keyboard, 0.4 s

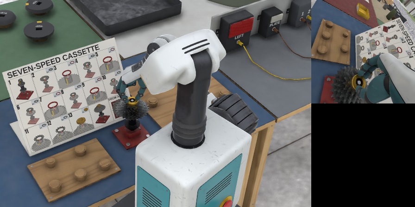R -43 1125 1349, -2 100 0, -99 -2 -13, 22, tips 14 30 123, 24 66 124, 6 69 125, -9 40 59, -21 40 53. Base. Camera 1296, 2 65 76, 100 -3 0

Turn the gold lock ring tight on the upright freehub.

> s1 e34 x14 thumb -1 -8 4 index 0 3 1 middle 0 3 2 ring -1 1 -1 little -1 2 -2
